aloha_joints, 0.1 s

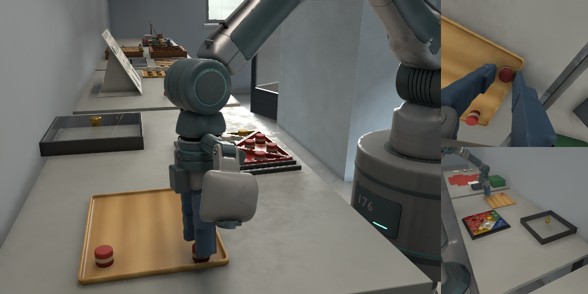R joints -11 45 85 6 49 7, 651 139 37, 0 9 -100, 0 100 9, 35. Torso joints 106. Base. Camera 854 653 394, -38 -86 -33, -91 41 0
[-0.188, 0.777, 1.480, 0.112, 0.863, 0.116, 0.39, 0.106, 0.000, 0.000, 0.000]

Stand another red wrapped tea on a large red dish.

[-0.187, 0.787, 1.483, 0.113, 0.850, 0.114, 0.39, 0.106, 0.000, 0.000, 0.000]
